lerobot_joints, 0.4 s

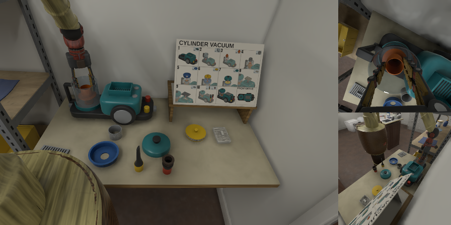R joints 1 47 29 62 1 42 158, 733 -4 149, -1 1 -100, 35 -93 -1, 52. Torso joints 372. Camera -117 -231 703, 73 -18 -65, -18 -98 8
{"j1.pos": 0.6, "j2.pos": 46.8, "j3.pos": 29.0, "j4.pos": 62.2, "j5.pos": 0.9, "j6.pos": 42.0, "j7.pos": 158.0, "grip.pos": 39, "t1.pos": 371.8}

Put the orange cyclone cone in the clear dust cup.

{"j1.pos": 0.6, "j2.pos": 47.0, "j3.pos": 29.0, "j4.pos": 62.0, "j5.pos": 0.8, "j6.pos": 42.1, "j7.pos": 158.1, "grip.pos": 51, "t1.pos": 371.7}
